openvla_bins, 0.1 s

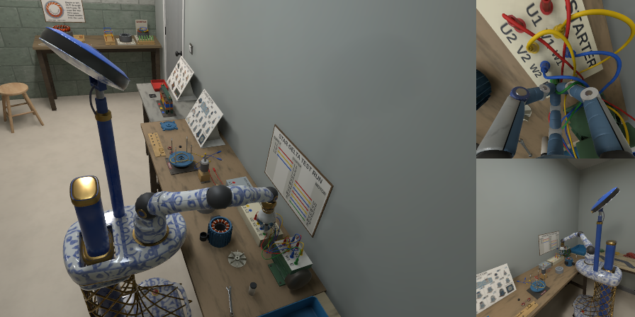R 139 358 1578, -3 77 64, 80 40 -44, 0, tips 0 -9 145, 8 5 145, -5 3 143. Base. Camera 1302, 11 -80 -59

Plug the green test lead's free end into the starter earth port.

128 130 129 128 128 128 25 128 128 128 127 127 127 129 127 127 128 128 128
